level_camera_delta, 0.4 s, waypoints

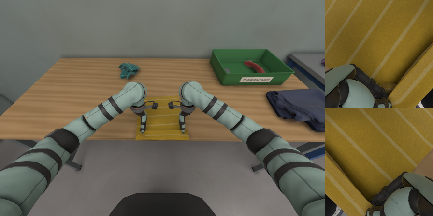R 98 518 289, 3 69 -72, -2 72 69, 0, tips 14 31 106, 19 42 106, 7 42 106. L -93 519 288, -3 69 -72, -2 -72 -69, 0, tips 14 -32 105, 18 -42 106, 5 -41 105. Base. Head 0 42. Camera 543, 0 77 63, 100 0 0

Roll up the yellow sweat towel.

R499500501519499501500t501508495i499501498m497505498 L500500501518501499500t500495497i499500498m499493500 B500500500 E500500
